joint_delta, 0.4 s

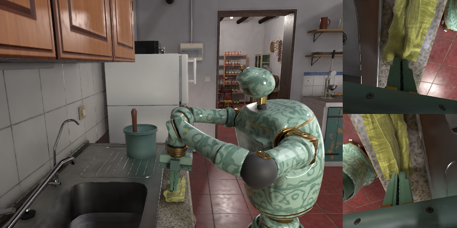R joints 111 4 -83 87 132 -121 48, 503 38 55, 10 -2 -99, 96 -24 10, 2. L joints 108 42 -81 101 133 -121 -3, 543 194 56, 8 -2 -100, -96 25 -9, 2. Torso joints 210. Camera 665 983 475, -15 -97 -20, -99 15 -2

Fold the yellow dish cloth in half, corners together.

R533489448618368493622499 L410575593664275608500498 T499
